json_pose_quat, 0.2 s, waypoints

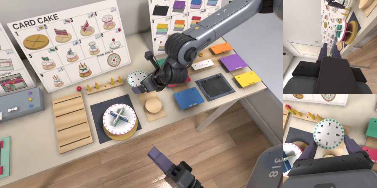R 455 -230 77, 54 -2 -84, -4 -100 0, 90. L 243 -28 121, 100 -6 -1, -1 1 -100, 20. Base. Camera 231 82 646, 30 -41 -86, -75 -65 5
{"right": {"position": [0.455, -0.230, 0.077], "rotation": [0.006, 0.959, -0.019, 0.282], "gripper": 0.090}, "left": {"position": [0.243, -0.028, 0.121], "rotation": [0.486, -0.486, 0.517, -0.511], "gripper": 0.020}, "base": [0.000, 0.000, 0.000]}

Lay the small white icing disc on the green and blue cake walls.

{"right": {"position": [0.444, -0.195, 0.099], "rotation": [-0.015, 0.958, 0.052, 0.282], "gripper": 0.070}, "left": {"position": [0.242, -0.028, 0.121]}}
